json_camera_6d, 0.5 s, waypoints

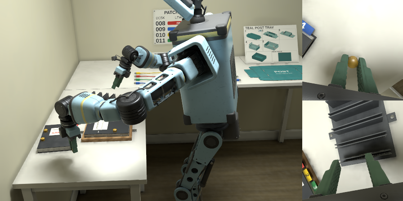R -201 -84 1824, -42 84 35, 32 -22 92, 45. L -337 209 1390, 4 90 44, 55 35 -76, 17. Base. Camera 1692, -2 -90 -43
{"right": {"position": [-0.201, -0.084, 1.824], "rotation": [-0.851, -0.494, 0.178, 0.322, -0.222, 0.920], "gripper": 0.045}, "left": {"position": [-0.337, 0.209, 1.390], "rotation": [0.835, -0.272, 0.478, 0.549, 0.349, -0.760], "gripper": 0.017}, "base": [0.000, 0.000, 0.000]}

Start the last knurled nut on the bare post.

{"right": {"position": [-0.201, -0.084, 1.824], "rotation": [-0.851, -0.494, 0.178, 0.322, -0.222, 0.920], "gripper": 0.045}, "left": {"position": [-0.283, 0.137, 1.495], "rotation": [0.564, -0.387, 0.730, 0.825, 0.223, -0.519], "gripper": 0.000}, "base": [0.000, 0.000, 0.000]}
